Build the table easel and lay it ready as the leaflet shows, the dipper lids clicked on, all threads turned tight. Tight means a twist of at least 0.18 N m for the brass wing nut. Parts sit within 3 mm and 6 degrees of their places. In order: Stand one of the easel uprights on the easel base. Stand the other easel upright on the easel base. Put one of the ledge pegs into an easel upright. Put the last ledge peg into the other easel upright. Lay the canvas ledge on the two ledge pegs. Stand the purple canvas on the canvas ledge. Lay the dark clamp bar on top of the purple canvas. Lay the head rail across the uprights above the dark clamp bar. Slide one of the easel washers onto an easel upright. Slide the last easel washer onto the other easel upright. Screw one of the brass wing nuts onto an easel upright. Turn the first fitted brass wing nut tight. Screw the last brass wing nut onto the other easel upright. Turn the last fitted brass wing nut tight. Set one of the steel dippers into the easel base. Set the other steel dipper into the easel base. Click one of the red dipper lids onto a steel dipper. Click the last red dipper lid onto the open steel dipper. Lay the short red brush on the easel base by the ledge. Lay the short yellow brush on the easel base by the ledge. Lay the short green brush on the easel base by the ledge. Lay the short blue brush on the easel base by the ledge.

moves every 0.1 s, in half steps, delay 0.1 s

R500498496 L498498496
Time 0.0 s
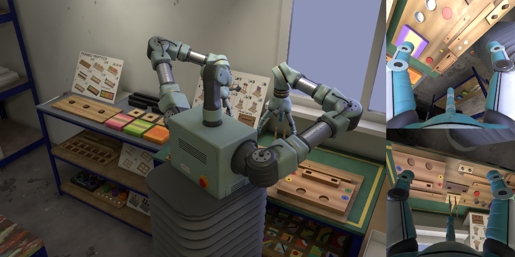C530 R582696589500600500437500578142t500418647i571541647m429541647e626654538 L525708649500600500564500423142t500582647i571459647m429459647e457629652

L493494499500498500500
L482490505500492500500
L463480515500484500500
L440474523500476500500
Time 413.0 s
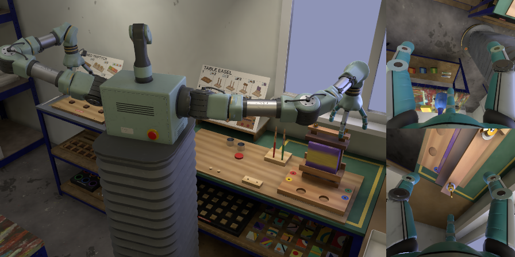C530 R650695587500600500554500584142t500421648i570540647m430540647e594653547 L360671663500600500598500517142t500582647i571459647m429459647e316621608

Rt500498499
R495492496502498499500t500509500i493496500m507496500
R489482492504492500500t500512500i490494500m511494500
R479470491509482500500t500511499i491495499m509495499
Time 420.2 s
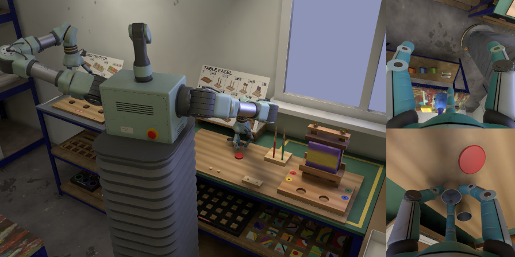C530 R556770674500600500403500522034t500476646i523513646m479512646e572688610 L359671663500600500598500517142t500582647i571459647m429459647e315621608

R501490497i484491493m516490492
R501480497
R502470499
R502458499
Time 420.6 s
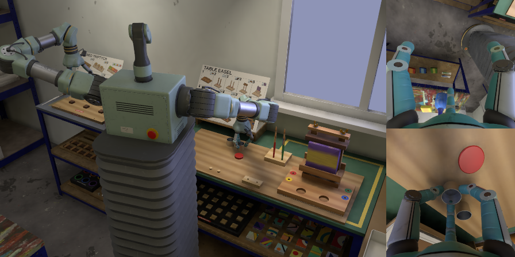C530 R556768674500600500403500522034t500476646i523513646m479512646e573687609 L359671663500600500598500517142t500582647i571459647m429459647e315621608

R502452499
R501456497
R501466497
R501478497
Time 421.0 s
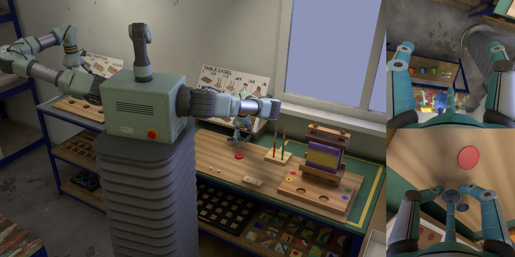C530 R556761674500600500403500522034t500476646i523513646m479512646e575683609 L359671663500600500598500517142t500582647i571459647m429459647e315621608

hold
hold
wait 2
R502496483
R505494466
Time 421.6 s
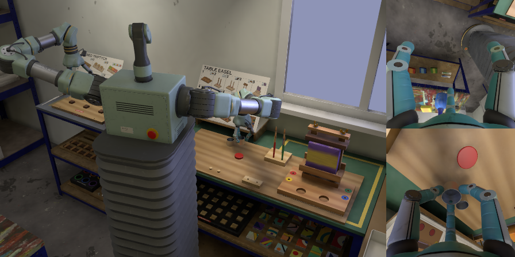C530 R556760674500600500403500522034t500476646i523513646m479512646e576682609 L359671663500600500598500517142t500582647i571459647m429459647e315621608

R510490438
R516488415
R524484388i483492492
R533482365498500501500e558474392
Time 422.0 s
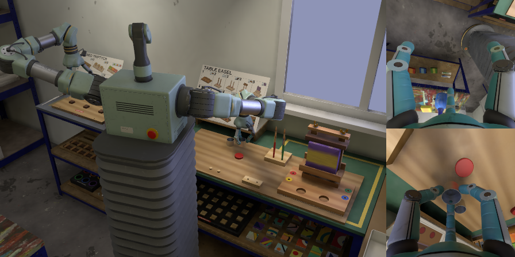C530 R557759665500600500403500522034t500476646i523513646m479512646e582681598 L359671663500600500598500517142t500582647i571459647m429459647e315621608

R541480351e559464376
R547480344
R552480346
R559480347i484491493m517492492
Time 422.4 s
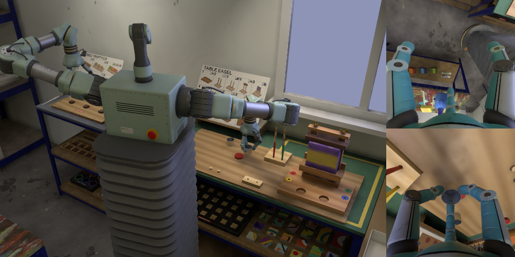C530 R564756641500600500403500522034t500476646i522514646m478512646e591675576 L359671663500600500598500517142t500582647i571459647m429459647e316621608

R566482350
R572484353
R578488357
R586492359498500501500
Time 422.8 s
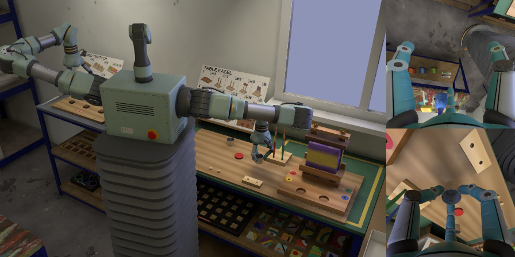C530 R574754617500600500403500522034t500476646i523513646m479512646e594665552 L359671663500600500598500517142t500582647i571459647m429459647e316621608

R595498366
R600504372498502501500
R607514382
R611522394
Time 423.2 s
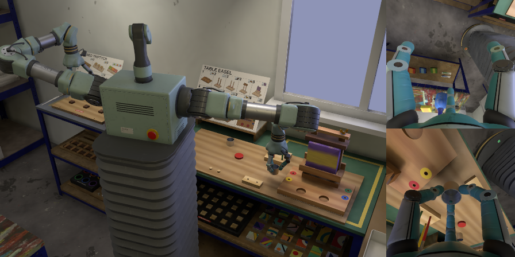C530 R589754595499600499403499523034t500476646i523513646m479512646e592655536 L359671662500600500598500517142t500582647i571459647m429459647e316621608

R604526411
R594526430
R573524450
R553518467
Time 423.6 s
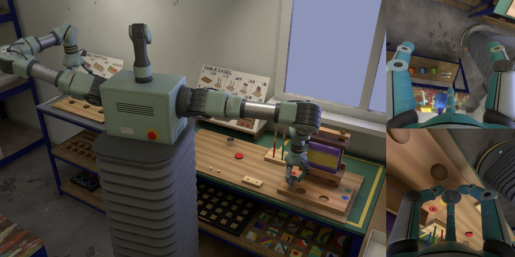C530 R606759581499600499403499523034t500476646i523513646m479512646e590652532 L359671663500600500598500517142t500582647i571459647m429459647e316621608

R529512482
R513504491
hold
hold
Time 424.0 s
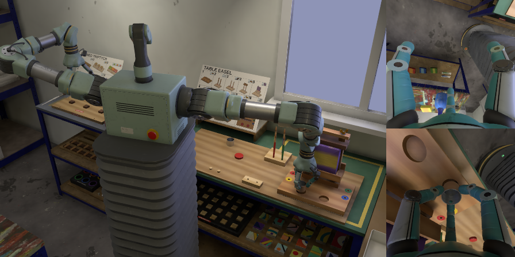C530 R611761578499600499403499523034t500476646i523513646m479512646e591653532 L360671663500600500598500517142t500582647i571459647m429459647e316621608

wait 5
R497498499
R496498500
hold
hold
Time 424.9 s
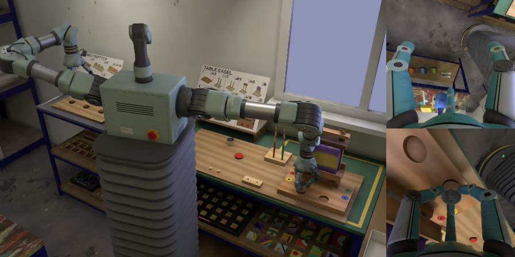C530 R611761578499600499403499523034t500476646i523513646m479512646e591653532 L359671663500600500598500517142t500582647i571459647m429459647e316621608

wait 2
R502500499
R502504499
hold
R499504498
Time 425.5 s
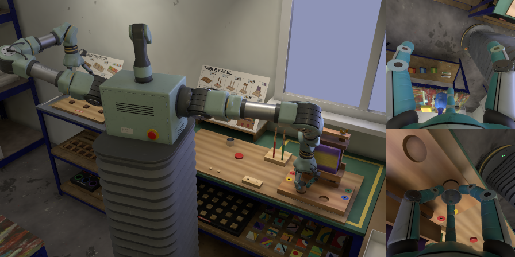C530 R611762578499600499403499523034t500476646i523513646m479512646e591654533 L359671663500600500598500517142t500582647i571459647m429459647e316621608

R499506498
R499508498
R499508498
R499508498
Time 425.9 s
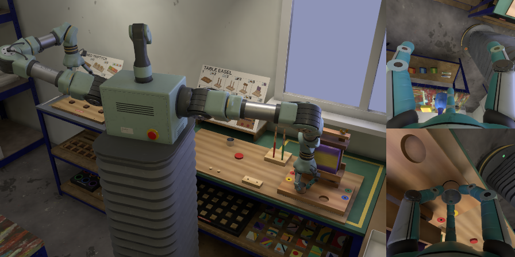C530 R611763578499600499403499523034t500476646i523513646m479512646e591654534 L359671663500600500598500517142t500582647i571459647m429459647e316621608

R499510498
R499510498
R499510498
R499508498
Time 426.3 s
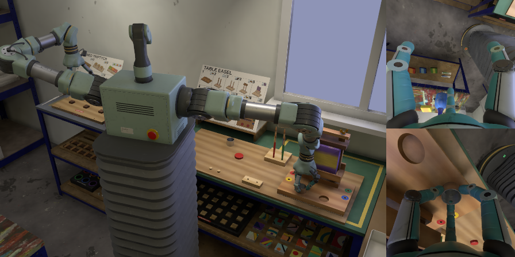C530 R611765578499600499403499523034t500476646i523513646m479512646e591655534 L359671663500600500598500517142t500582647i571459647m429459647e316621608

hold
hold
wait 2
Rt500509497i487493495m513494495
Rt500503499i495498498m505498498
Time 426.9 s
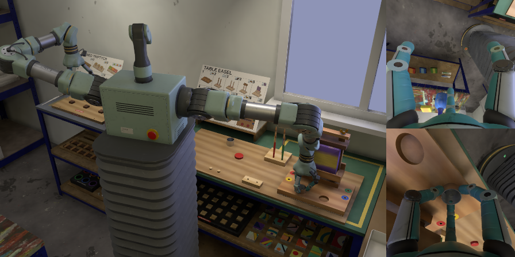C530 R611766578499600499403499523036t500475646i524514646m478513646e591656535 L359671663500600500598500517142t500582647i571459647m429459647e316621608

Rt500499500i501500500m499500500
Rt500498500i502501500m498501500
Rt500497500i502501500m497501500
Rt500496500i503502500m497502500
hold
Rt500497500i501501500m498502500
Rm498501500
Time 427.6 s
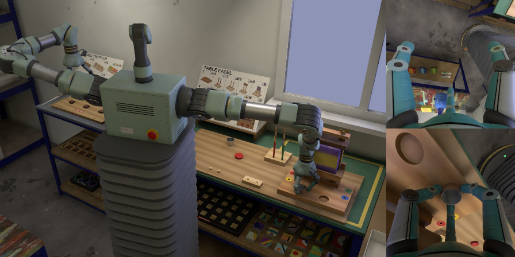C530 R611766578499600499403499523045t500470646i527516646m474515647e591656535 L359671663500600500598500517142t500582647i571459647m429459647e316621608

hold
Rt500499500
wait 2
R499490498
R497482499
R496470500
R488462504t500497500i502501500m498501500
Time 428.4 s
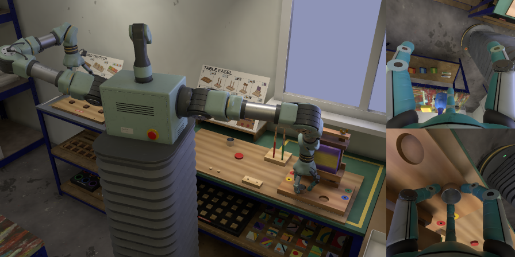C530 R611765578499600499403499523047t500469646i527516646m473516647e591655534 L359671663500600500598500517142t500582647i571459647m429459647e316621608

R474454511
R455450522t500498500
R430452539
R410454557
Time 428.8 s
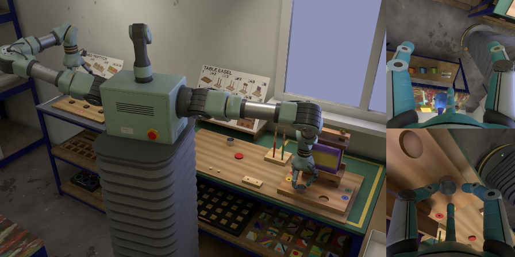C530 R607758580499600499403500523051t500466647i529517646m471517647e590651531 L359671663500600500598500517142t500582647i571459647m429459647e316621608

R393460577
R386464592
R385472604
R388478613
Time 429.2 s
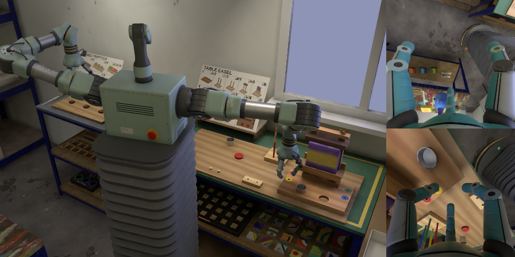C530 R590752593499600499403500523051t500466647i529517646m471517647e592655536 L359671663500600500598500517142t500582647i571459647m429459647e316621608

R394484620e516562607
R398488624e512560621
R405492629e504558636
R409498632
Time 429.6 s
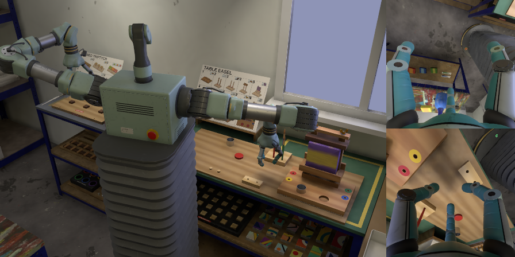C530 R573750613499600499403499523051t500466647i529517646m471517647e594665555 L359671663500600500598500517142t500582647i571459647m429459647e316622608

R414504636
R417508639
R421512641
R426516643502498499500
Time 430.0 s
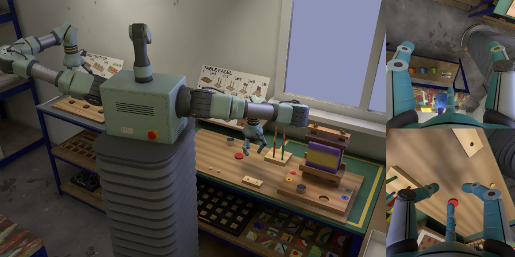C530 R560751636499600498403500523051t500466647i529517646m471517647e590675579 L359671663500600500598500517142t500582647i571459647m429459647e316621608

R433520644
R439526645
R448530645
R455536641
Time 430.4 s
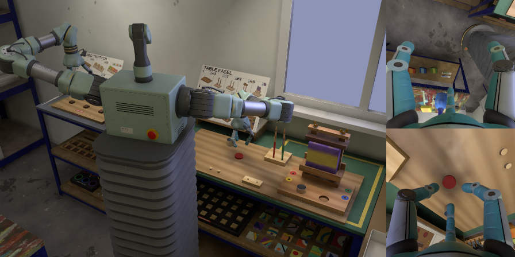C530 R549755660499600499403500522051t500466647i529517646m471517647e580681603 L359671663500600500598500517142t500582647i571459647m429459647e316621608

R465536627
R474532609
R485526583
R492518558
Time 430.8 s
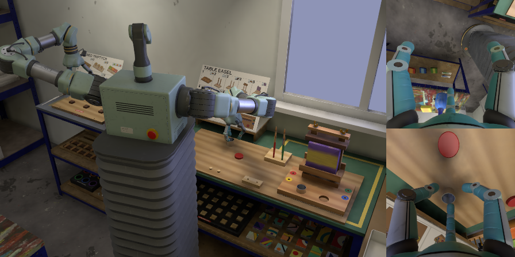C530 R543761681499600498403500522051t500466647i529517646m471517647e566685619 L359671663500600500598500517142t500582647i571459647m429459647e315621608

R496510531
hold
hold
hold
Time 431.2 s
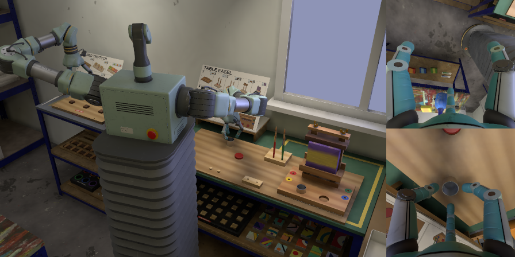C530 R542763687500600499403500522051t500466647i529517646m471517647e563686622 L359671663500600500598500517142t500582647i571459647m429459647e316621608

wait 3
R503498496
hold
hold
R503498496
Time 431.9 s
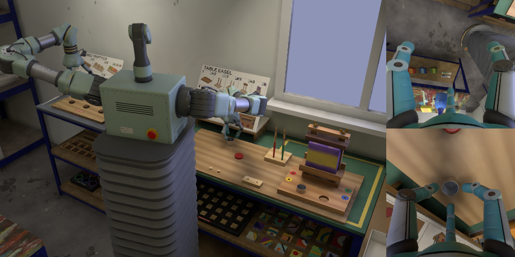C530 R543763687500600499403500522051t500466647i529517646m471517647e563686622 L359671663500600500598500517142t500582647i571459647m429459647e315621608

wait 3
R501504497
R501510497
R501520497502500499500
R501528497
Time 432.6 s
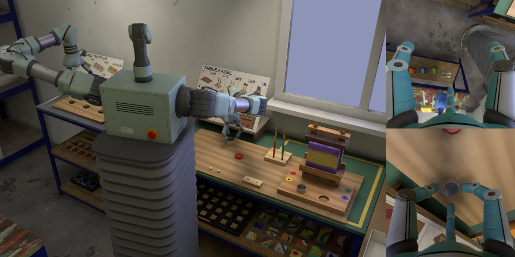C530 R543764687500600499403500522051t500466647i529517646m471517647e563687622 L359671663500600500598500517142t500582647i571459647m429459647e316621608

R501530497
R501528497
R503518496
R501510497
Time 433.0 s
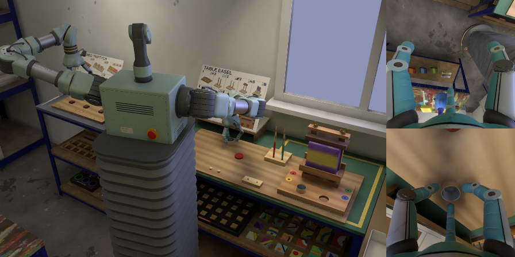C530 R543769687500600500403500522051t500466647i529517646m471517647e561689622 L359671663500600500598500517142t500582647i571459647m429459647e316621608

R501504497
hold
hold
Rt500504500i497498500m504498500
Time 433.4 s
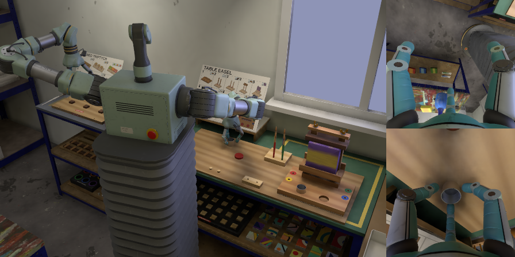C530 R543770687500600500403500522051t500466647i529517646m471517647e561690622 L359671663500600500598500517142t500582647i571459647m429459647e316621608

Rt500505500i496498500m504497500
Rt500505500i496498500m504497500
Rt500505500i496498500m504497500
Rt500505500i496498500m505498500
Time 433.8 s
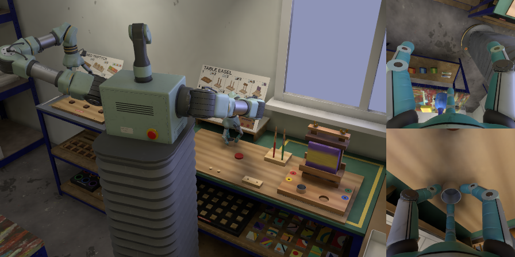C530 R543770687500600500403500522040t500472646i525515646m476514647e561690622 L359671663500600500598500517142t500582647i571459647m429459647e316621608

Rt500505500i496498500m505498500
Rt500499500i501500500m502499500
Rt500504498i494496498m506496497
Rt500510496i488492495m512493494
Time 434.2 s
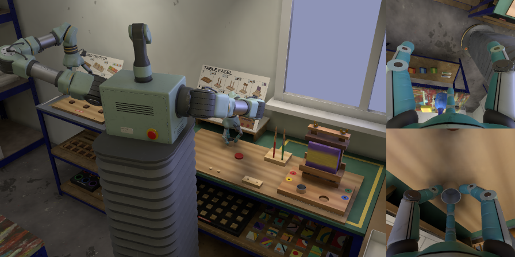C530 R543770687500600500403500522037t500474647i524514647m478513647e561690622 L359671663500600500598500517142t500582647i571459647m429459647e316621608

Ri488493495
Rm510494496
R501494497
R501490497
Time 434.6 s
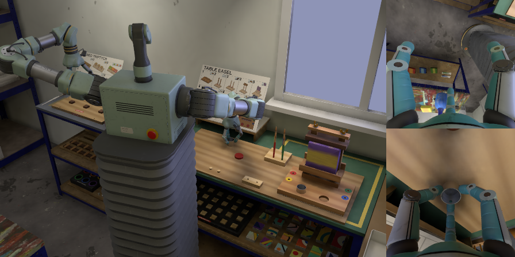C530 R543770687500600500403500522034t500475646i523513646m479512646e561690622 L359671663500600500598500517142t500582647i571459647m429459647e316621608

R501480497
R501470497
R501458497i488493495m511493495
R503452496t500510496
